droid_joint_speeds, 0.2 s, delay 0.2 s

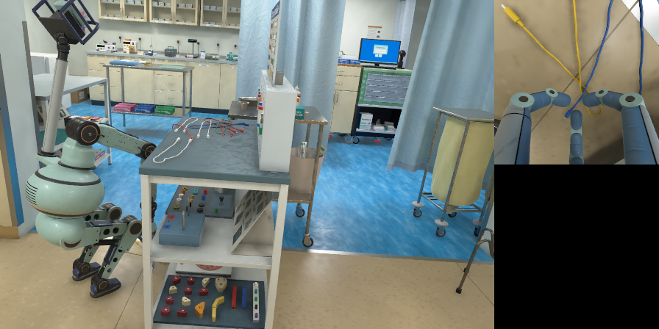R joints -1 95 75 -4 -4 47, 347 10 99, 0 1 -100, 74 -67 0, 21, tips 0 -18 133, 16 9 133, -16 9 132. Torso joints 11. Base. Camera -811 -1680 1336, 73 60 -33, 66 -75 7

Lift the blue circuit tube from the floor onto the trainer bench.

[0.02, 0.12, -0.16, -0.01, 0.03, 0.01, 0.85, 0.000, 0.000, 0.000, 0.000, 0.000, 0.000, 0.000, 0.000, 0.000, 0.000, 0.000, 0.000, 0.00]
